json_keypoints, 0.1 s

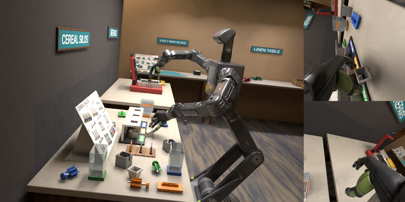R 470 -402 293, -1 0 -100, 70 -72 -1, 68, tips 15 5 125, 24 88 126, 6 88 125, -10 40 66, -22 39 60. L 456 189 55, 65 18 -74, -27 96 0, 60, tips 15 -9 124, 24 -84 125, 6 -84 125, -10 -40 66, -21 -39 59. Base. Camera 502 1838 605, -1 -97 -22, -99 -1 10
{"right": {"points": [471.7, -401.9, 413.2, 439.4, -370.4, 293.7, 500.6, -433.2, 292.8], "thumb": [15.1, 5.2, 124.6], "index": [23.9, 88.1, 125.5], "middle": [6.3, 87.8, 125.3], "ring": [-10.2, 40.2, 65.8], "little": [-21.7, 38.6, 60.0]}, "left": {"points": [378.8, 167.0, 143.9, 445.4, 227.5, 55.0, 467.2, 150.7, 54.9], "thumb": [15.4, -9.2, 124.5], "index": [23.9, -84.1, 125.2], "middle": [6.3, -83.9, 125.5], "ring": [-9.8, -40.2, 66.0], "little": [-21.1, -38.6, 59.4]}, "base": [0.0, 0.0, 0.000]}

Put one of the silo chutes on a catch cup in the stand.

{"right": {"points": [471.6, -401.8, 413.4, 439.2, -370.3, 293.8, 500.5, -433.3, 293.0], "thumb": [15.2, 4.9, 124.5], "index": [23.9, 88.7, 125.5], "ring": [-10.3, 40.2, 65.7], "little": [-21.4, 38.6, 60.1]}, "left": {"points": [385.0, 170.2, 124.7, 451.6, 230.7, 35.9, 473.4, 154.3, 35.7], "thumb": [15.5, -8.6, 124.5], "index": [23.8, -84.4, 125.1], "middle": [6.3, -83.7, 125.4], "ring": [-10.0, -40.4, 66.3], "little": [-20.8, -38.7, 59.4]}}
